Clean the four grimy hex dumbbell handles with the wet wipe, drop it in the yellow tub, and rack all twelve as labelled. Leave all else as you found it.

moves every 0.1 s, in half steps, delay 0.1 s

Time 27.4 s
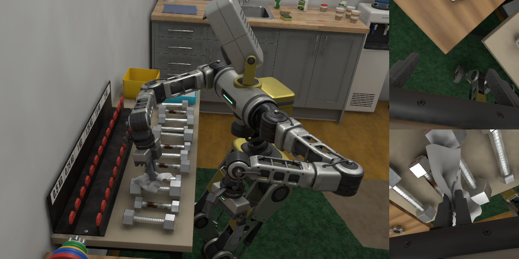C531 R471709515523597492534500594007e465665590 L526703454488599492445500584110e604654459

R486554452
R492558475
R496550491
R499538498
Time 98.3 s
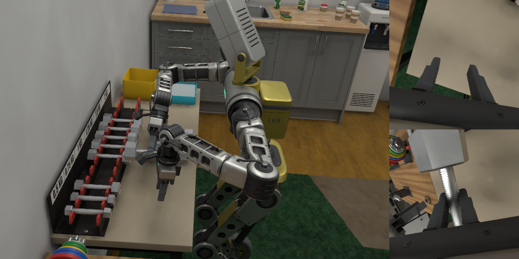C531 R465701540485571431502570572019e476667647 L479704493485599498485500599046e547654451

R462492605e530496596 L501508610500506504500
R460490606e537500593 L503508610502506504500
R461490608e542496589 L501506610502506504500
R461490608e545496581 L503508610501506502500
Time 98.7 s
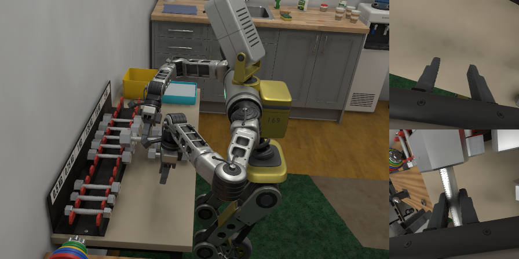C531 R457701562485571431502570572019e482667667 L479705516482598498490500599046e527658454

R460490606e545498572 L503508611499506503500
R460490606e550500568 L503508610500506504500
R461490608e549500560 L501508610502506504500
R461490608e548500553 L503508610502506504500
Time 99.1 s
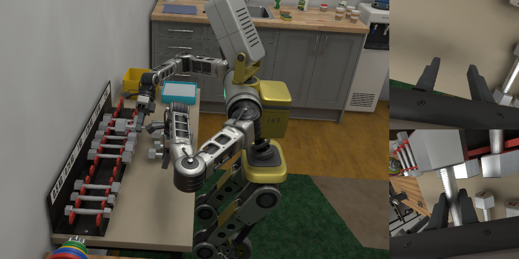C531 R449702584485571431502570571019e492667683 L479707540480598499494500600046e501664467

R460490606e545500544 L503508611500506504500e409506608
R460490606e540498538 L503506610500506504500e423482611
R460488606e536498533 L503506605502506504500e441482607
R463490607e531498526 L502506597502506504500e456494601
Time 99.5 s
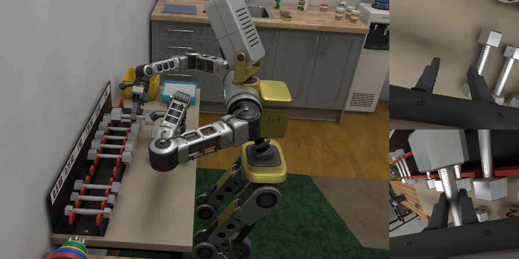C531 R441702606485571431502570571019e501668692 L480709563477597499498500600046e482664490

R464490604e526496520 L502506577501506502500e470504578
R463490602e520496516 L503504553e484502555
R466488595e513496510 L504502524
R469486587e507496506
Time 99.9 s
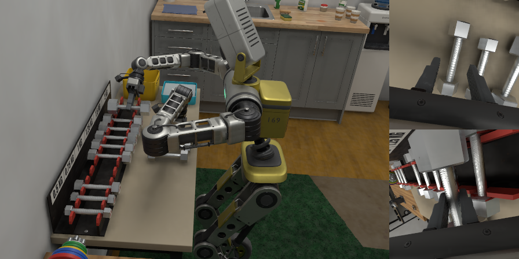C531 R433703628485571431502570571019e506668696 L480710578476597500501500600046e475663507

R474486572e501494502 L502498499
R479486559e497498499
R486486543e497496499
R491488530e497496499
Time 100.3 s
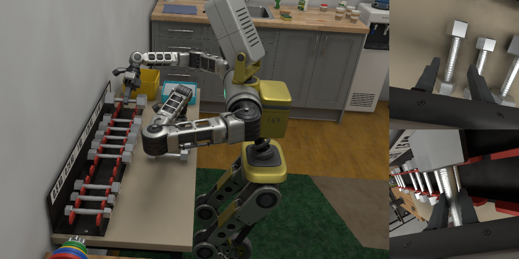C531 R428703642485571431502570571019e507667697 L480710578476597500501500600046e474663508

R495486515e500498500
Re500500500
hold
hold
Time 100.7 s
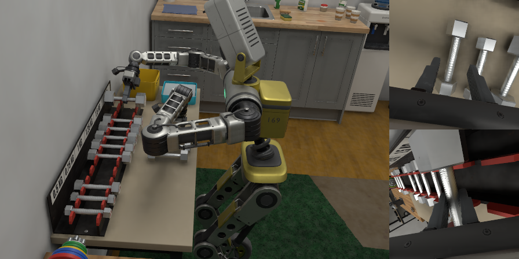C531 R427704645485571431502570571019e506668696 L480710578476597500501500600046e474664508

hold
hold
R503484501
R503480501 L504498498
R502480499496500502500
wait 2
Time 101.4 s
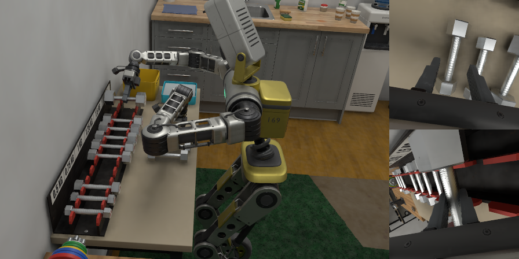C531 R427703645485570430502571571019e506667696 L480710578476597500501500600046e474663508

hold
R503498501 L501526497
R503514501 L499556498
R503530503500500500500e500506500 L499578498
